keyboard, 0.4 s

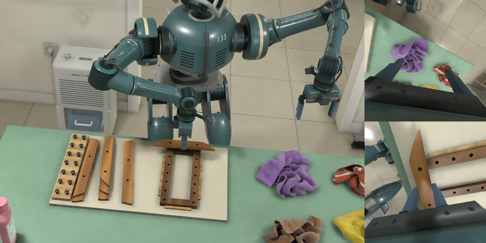R 93 1367 1452, 0 100 -1, -5 -1 -100, 34. L 544 1201 1450, 0 100 0, 98 0 18, 110. Base. Camera 2218, 4 66 75, 100 -6 0

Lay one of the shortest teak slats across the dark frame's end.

R> d2 f4 w1 e1 x12
